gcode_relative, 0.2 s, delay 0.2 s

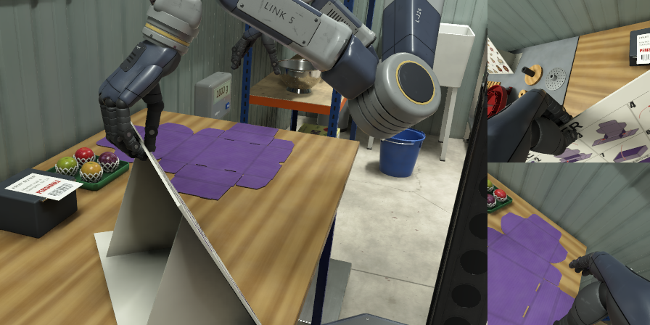R 478 -123 995, 0 0 -100, 100 0 0, 96, tips 15 -12 123, 21 106 124, 4 106 125, -13 107 122, -28 104 102. L 380 584 1030, -15 -16 -98, -68 -70 22, 0, tips 14 -40 124, 20 -52 126, 3 -53 124, -13 -55 121, -27 -59 109. Base. Camera 30 1141 1280, 32 -87 -38, -93 -37 6

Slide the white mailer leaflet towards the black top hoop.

T2 G91 G1 X-0.6 Y19.5 Z0.5 A-0.1 B-0.3 C7.2 S0.0
